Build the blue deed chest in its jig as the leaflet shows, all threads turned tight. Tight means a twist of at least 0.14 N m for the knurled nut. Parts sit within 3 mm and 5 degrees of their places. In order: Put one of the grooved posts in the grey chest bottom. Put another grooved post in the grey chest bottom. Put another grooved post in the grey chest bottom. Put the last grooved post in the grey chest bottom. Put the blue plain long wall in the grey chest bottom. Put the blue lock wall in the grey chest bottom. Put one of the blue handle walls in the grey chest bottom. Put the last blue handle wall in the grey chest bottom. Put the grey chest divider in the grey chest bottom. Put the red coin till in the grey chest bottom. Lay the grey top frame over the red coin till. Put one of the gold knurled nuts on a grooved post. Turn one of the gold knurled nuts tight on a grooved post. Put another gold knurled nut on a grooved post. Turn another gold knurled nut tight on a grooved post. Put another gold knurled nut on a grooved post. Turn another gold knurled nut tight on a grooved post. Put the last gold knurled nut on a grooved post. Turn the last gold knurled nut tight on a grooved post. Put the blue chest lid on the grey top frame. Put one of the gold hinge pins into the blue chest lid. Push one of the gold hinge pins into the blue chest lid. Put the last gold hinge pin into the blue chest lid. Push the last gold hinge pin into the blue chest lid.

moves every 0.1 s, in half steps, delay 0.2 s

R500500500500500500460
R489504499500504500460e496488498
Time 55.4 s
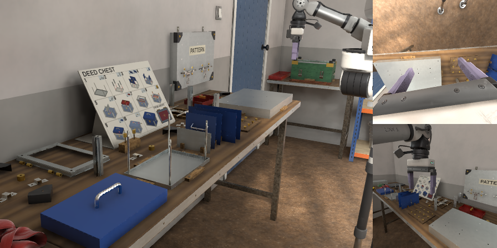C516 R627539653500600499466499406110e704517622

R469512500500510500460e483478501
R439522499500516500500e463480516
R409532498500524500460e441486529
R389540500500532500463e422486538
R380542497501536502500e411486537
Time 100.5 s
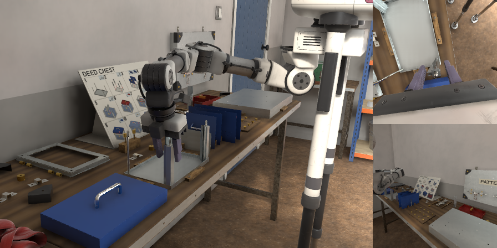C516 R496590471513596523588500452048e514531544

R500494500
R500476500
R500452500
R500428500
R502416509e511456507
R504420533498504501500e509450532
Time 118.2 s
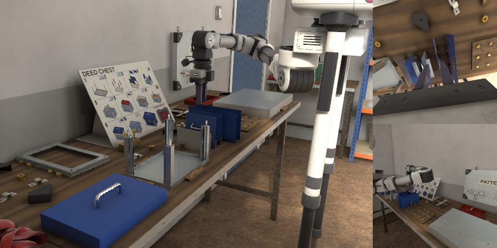C516 R522578581502600504548496588026e583529645

R500534500
R500518500e501504502
Re500498500
hold
hold
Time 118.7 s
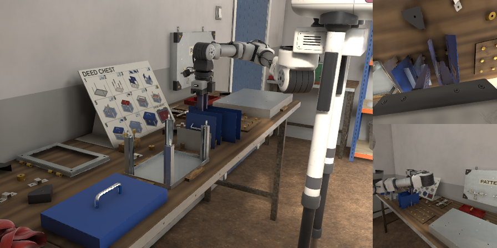C516 R522587581502600504548496588026e583533645

R500500500500500500474
hold
hold
hold
hold
hold
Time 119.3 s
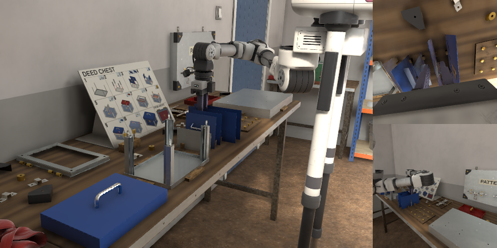C516 R522587581502600504548496588013e583533645

R500498500
R500482500
R500462500
R500444500e503470495
R500428500499502498500e503460492
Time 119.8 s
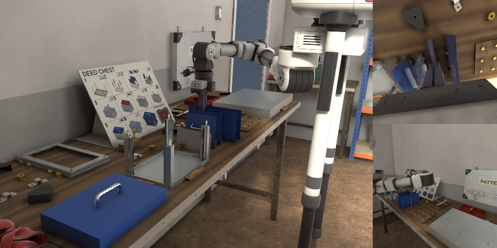C516 R522584581502600504548496588002e583531645

R499406498e501454489
R495390494500506500500e494446484
R490382482500512500500e484434475
R483382470500520500500e476424465
R472396455500534500500e465420456
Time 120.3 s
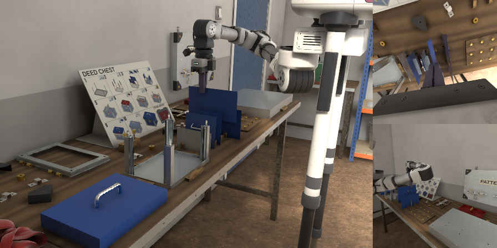C516 R521560580502600503551496586002e582517641

R462414440498544501500
R455440428498552501500e433454449
R451462421498558501500e414484452
R447484416498560501500e409498452
R446498415498562501500e406508449
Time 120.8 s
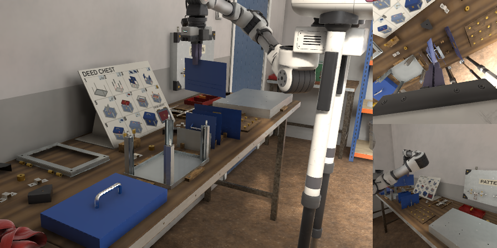C516 R512537565502600502580497561002e566502628

R446506415500562503500e414510445
R446510415500562503500e420512440
R447512413498562501500e430506436
R446516415498562501500e433510434
R448526418500562503500e439514434
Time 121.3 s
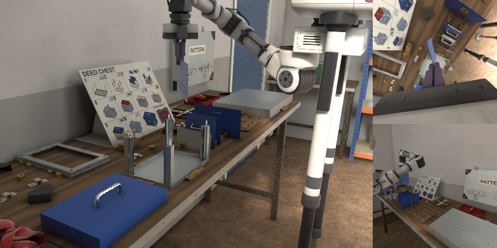C516 R498537541502600501600498507002e543504612

R452538422500558503500e440528438
R460548437500546503500e451530452
R468554453498534501500e467524468
R484548475498520501500
R494536490498508501500
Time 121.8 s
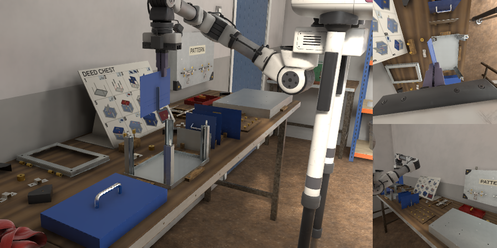C516 R485547521501600501590500457002e529509596

R499520498
hold
hold
hold
R500500503
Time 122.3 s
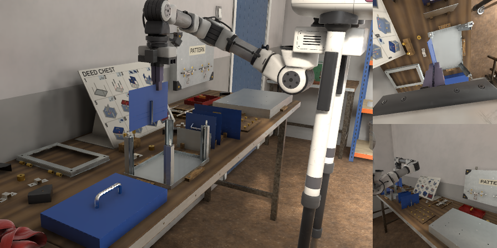C516 R484553519500600500588500452002e528511596

R500502503497500500500
R500504503496500501500
R500506503496500501500
R500506503496500501500
R500508500
R500508500
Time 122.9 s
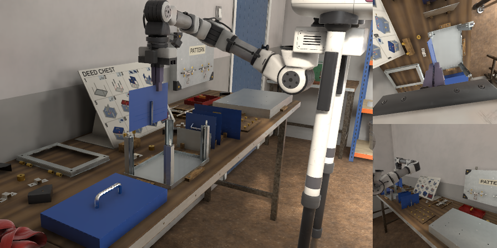C516 R484554520500600498588499452002e528513599

R500508500
R501506502
R501504504
R501504504
R500506500
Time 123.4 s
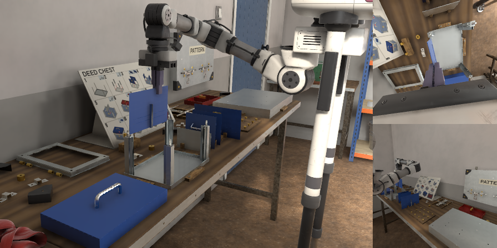C516 R484557520500600497588499452002e528514599

R499508498503500500500
R500508497
R499508496502500499500
R499510496503500497500
R499508498e498496491
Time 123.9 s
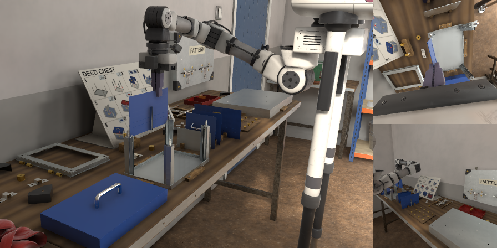C516 R484559520500600499588499452002e528515599

hold
R500498500
hold
hold
R500520500
